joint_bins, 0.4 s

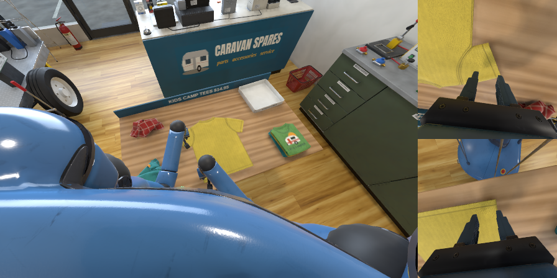R joints -57 -1 103 0 -102 22, 272 74 66, 0 0 -100, -57 83 0, 40. L joints 8 -3 103 -7 -88 26, 462 294 67, 21 15 -97, -56 83 0, 40. Torso joints 761. Base. Head 15 62. Camera 92 17 868, 45 12 -88, 26 -97 0

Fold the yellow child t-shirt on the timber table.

123 127 112 129 145 133 108 136 140 101 142 118 122 108 128 128 128 128 128 128
